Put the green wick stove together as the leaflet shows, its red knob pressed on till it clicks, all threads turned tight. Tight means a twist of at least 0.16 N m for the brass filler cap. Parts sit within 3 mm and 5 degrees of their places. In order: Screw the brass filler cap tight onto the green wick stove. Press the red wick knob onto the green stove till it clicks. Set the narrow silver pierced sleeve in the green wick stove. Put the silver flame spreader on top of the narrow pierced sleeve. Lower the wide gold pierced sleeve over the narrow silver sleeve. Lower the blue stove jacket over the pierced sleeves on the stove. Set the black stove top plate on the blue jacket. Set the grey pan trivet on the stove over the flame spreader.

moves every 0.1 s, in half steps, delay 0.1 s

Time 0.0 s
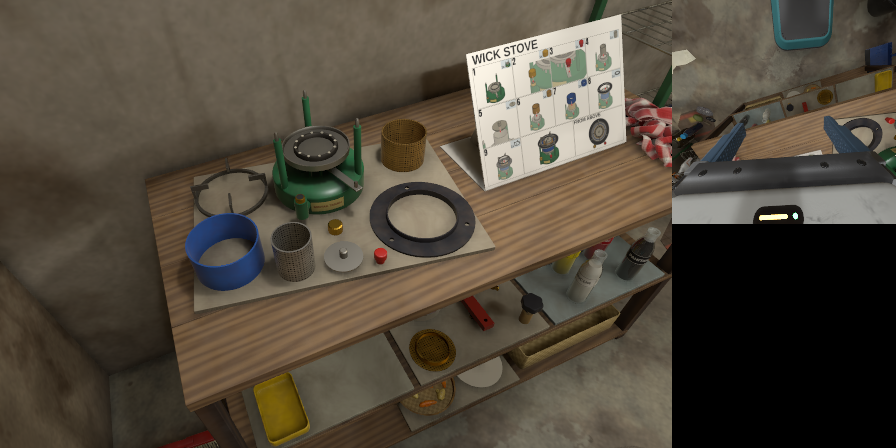C546 R631594366500600499402500481110e612512278

hold
B501500504
B504500513
B508500528
R497500501 B512500545
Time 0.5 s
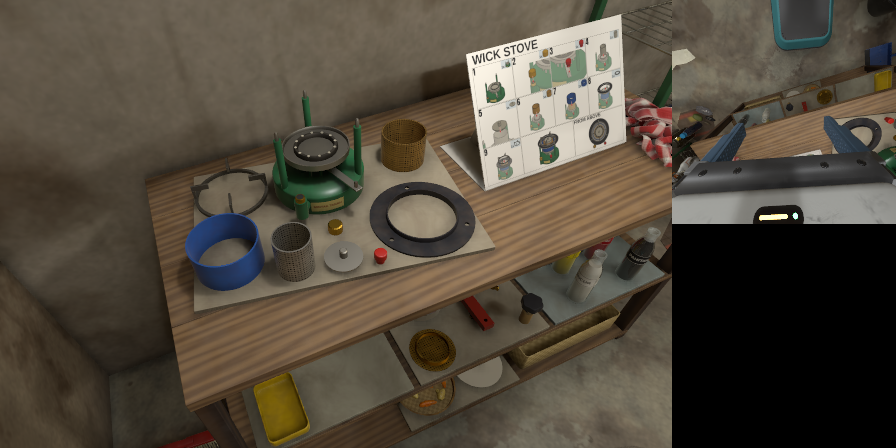C546 R629594368500600499402499479110e611512280

B516501563
R497500501 B520502578
B523503591
B524503600
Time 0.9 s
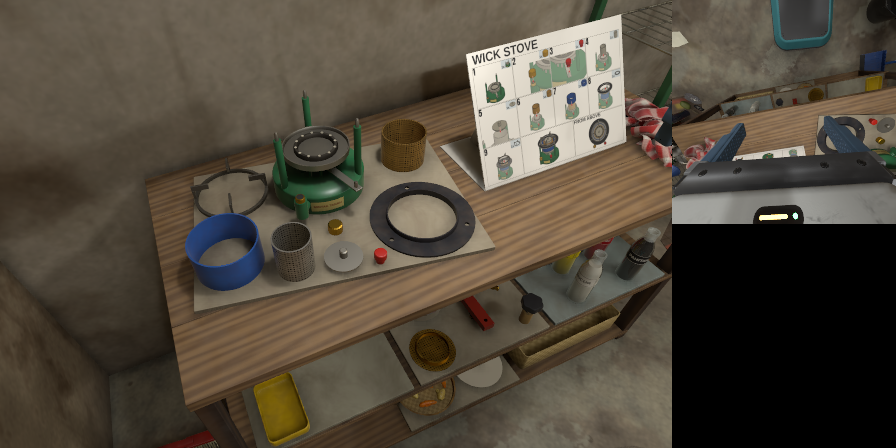C546 R609594377500600499406500466110e604512287

R498500499 B526504606
B527507608
B527507607
B522506603
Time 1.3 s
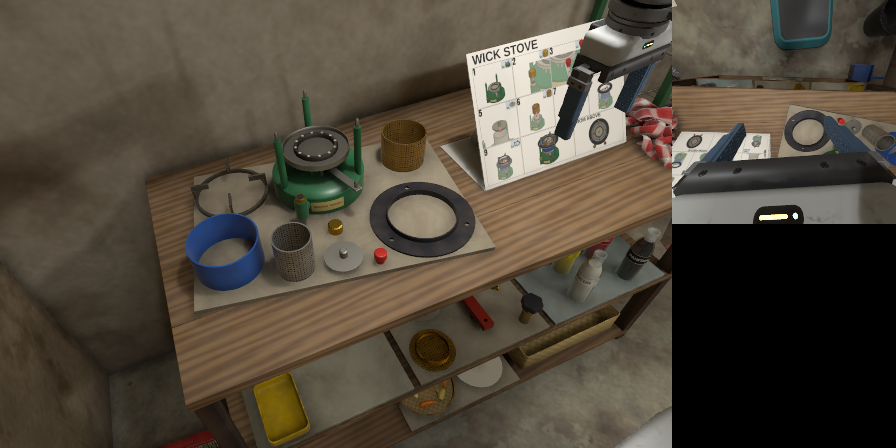C546 R580595383500600499415500447110e595512293

B522510587
B520513567
B515511555
R514496500 B512513539
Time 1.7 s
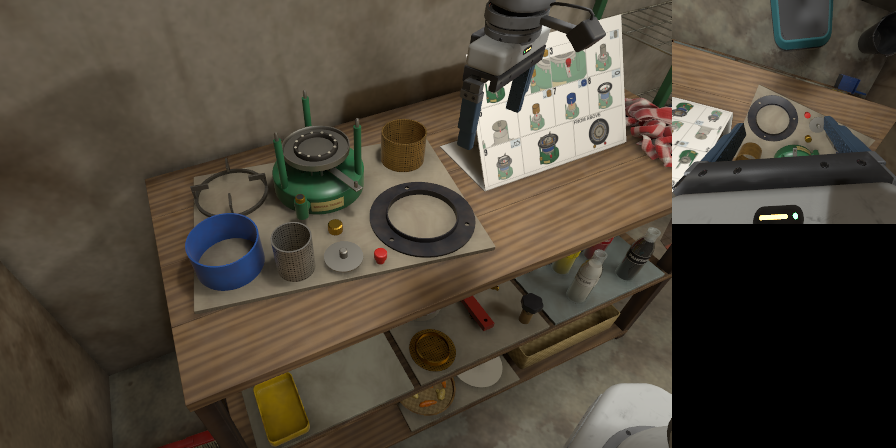C546 R546594381500600499432500427110e581512299

R500500500 B509516518
B505516510
R510498501 B507516501
B512516486
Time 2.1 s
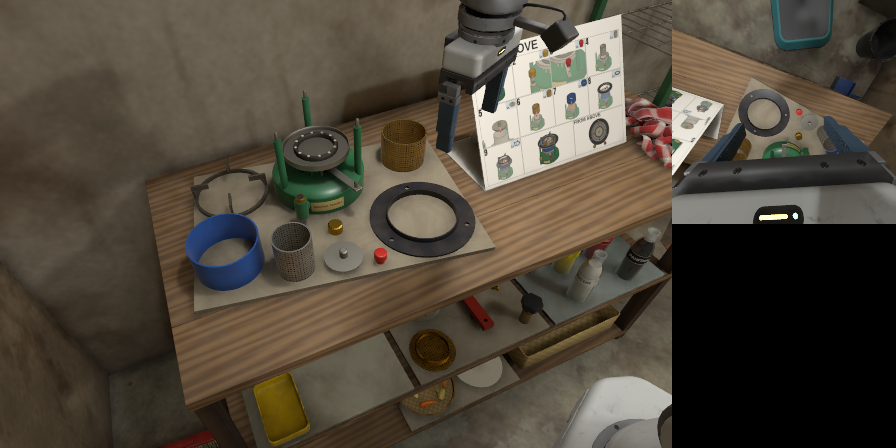C546 R542594381500600499434499425110e579512300

B519515464
B525514438
R504500503 B530513412
B534511391
